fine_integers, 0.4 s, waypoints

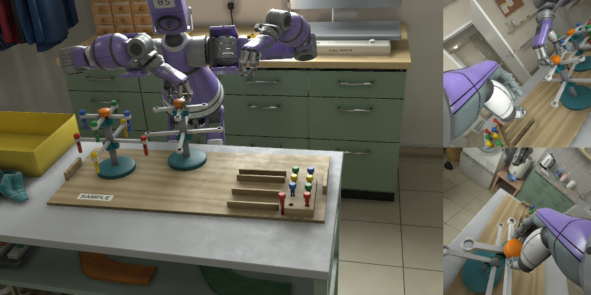R 443 61 246, 0 -1 -100, 22 98 -1, 33, tips 15 22 124, 24 71 125, 6 70 125, -10 41 59. L 364 292 305, 32 -22 -92, -76 53 -38, 21, tips 15 -29 124, 23 -64 125, 6 -64 126, -10 -40 66. Base. Camera 2021 410 934, -87 -12 -48, -9 99 -9
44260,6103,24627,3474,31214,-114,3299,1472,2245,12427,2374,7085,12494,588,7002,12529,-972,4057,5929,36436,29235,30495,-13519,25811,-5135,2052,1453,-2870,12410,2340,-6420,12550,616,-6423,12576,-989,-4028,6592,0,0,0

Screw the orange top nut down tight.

44209,6168,24589,16354,26858,-73,1956,1659,2562,12365,2355,6995,12517,586,6707,12447,-972,4157,5744,36476,29290,30563,-13521,25811,-5132,2153,1451,-2880,12410,2299,-6421,12552,614,-6429,12573,-988,-4028,6603,21,-42,9
